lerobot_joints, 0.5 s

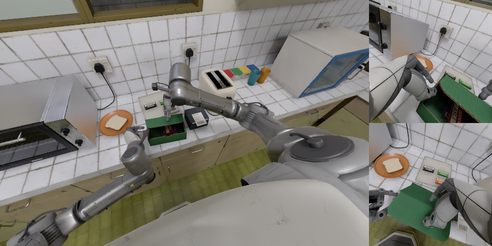R joints 38 38 -39 125 48 -101 83, 551 -116 189, -32 31 -90, 92 -14 -38, 32, tips 13 17 134, 16 84 136, 6 47 80, -11 43 71. L joints 26 26 -70 116 -28 -83 144, 553 4 135, 55 -57 -60, -72 -69 0, 7, tips 16 -34 134, 18 -65 135, 7 -48 70, -11 -45 63. Torso joints 848. Base. Head -23 53. Camera 124 -30 693, 55 -24 -80, -39 -92 0
{"right_j1.pos": 37.7, "right_j2.pos": 37.8, "right_j3.pos": -39.2, "right_j4.pos": 124.6, "right_j5.pos": 47.6, "right_j6.pos": -100.7, "right_j7.pos": 83.0, "right_grip.pos": 31, "right_thumb_x.pos": 13.1, "right_thumb_y.pos": 17.2, "right_thumb_z.pos": 134.5, "right_index_x.pos": 16.5, "right_index_y.pos": 84.2, "right_index_z.pos": 135.8, "right_middle_x.pos": 6.3, "right_middle_y.pos": 46.9, "right_middle_z.pos": 79.7, "right_ring_x.pos": -10.6, "right_ring_y.pos": 43.5, "right_ring_z.pos": 70.9, "left_j1.pos": 25.6, "left_j2.pos": 26.0, "left_j3.pos": -70.0, "left_j4.pos": 115.9, "left_j5.pos": -27.8, "left_j6.pos": -83.5, "left_j7.pos": 143.9, "left_grip.pos": 6, "left_thumb_x.pos": 15.8, "left_thumb_y.pos": -33.6, "left_thumb_z.pos": 134.1, "left_index_x.pos": 17.6, "left_index_y.pos": -64.7, "left_index_z.pos": 135.1, "left_middle_x.pos": 6.7, "left_middle_y.pos": -48.1, "left_middle_z.pos": 69.9, "left_ring_x.pos": -10.7, "left_ring_y.pos": -45.4, "left_ring_z.pos": 62.8, "t1.pos": 847.9, "forward.pos": 0.0, "left.pos": 0.0, "turn_left.pos": 0.0, "pan.pos": -23.0, "tilt.pos": 52.8}

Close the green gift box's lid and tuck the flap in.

{"right_j1.pos": 37.6, "right_j2.pos": 37.7, "right_j3.pos": -39.2, "right_j4.pos": 124.5, "right_j5.pos": 47.4, "right_j6.pos": -100.5, "right_j7.pos": 82.9, "right_grip.pos": 31, "right_thumb_x.pos": 13.0, "right_thumb_y.pos": 17.1, "right_thumb_z.pos": 133.5, "right_index_x.pos": 16.1, "right_index_y.pos": 83.5, "right_index_z.pos": 135.8, "right_middle_x.pos": 6.3, "right_middle_y.pos": 47.0, "right_middle_z.pos": 79.8, "right_ring_x.pos": -10.6, "right_ring_y.pos": 43.8, "right_ring_z.pos": 70.7, "left_j1.pos": 31.8, "left_j2.pos": 35.6, "left_j3.pos": -65.9, "left_j4.pos": 117.0, "left_j5.pos": -9.5, "left_j6.pos": -69.5, "left_j7.pos": 137.8, "left_grip.pos": 6, "left_thumb_x.pos": 15.8, "left_thumb_y.pos": -34.7, "left_thumb_z.pos": 133.9, "left_index_x.pos": 16.5, "left_index_y.pos": -65.9, "left_index_z.pos": 135.4, "left_middle_x.pos": 6.8, "left_middle_y.pos": -47.0, "left_middle_z.pos": 77.6, "left_ring_x.pos": -10.7, "left_ring_y.pos": -43.5, "left_ring_z.pos": 70.7, "t1.pos": 848.7, "forward.pos": -0.2, "left.pos": -0.1, "turn_left.pos": 0.0, "pan.pos": -22.9, "tilt.pos": 52.8}
